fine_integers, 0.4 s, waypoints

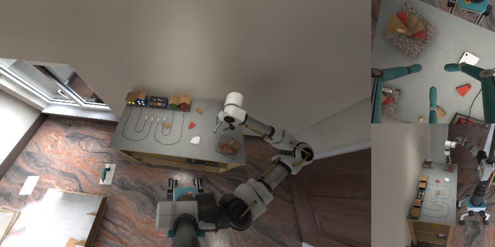R 501 -228 202, 0 0 -100, 30 95 0, 52, tips 0 -32 199, 28 16 199, -28 16 199. Base. Camera 145 11 965, 46 -1 -89, -2 -100 1
50073,-22776,20160,4750,31036,-64,5184,0,-3235,19932,2809,1618,19923,-2783,1619,19926,0,0,0

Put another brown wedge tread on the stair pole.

50081,-23891,19915,4726,31063,68,5183,0,-3163,19927,2786,1679,19916,-2770,1616,19926,-29,-392,3
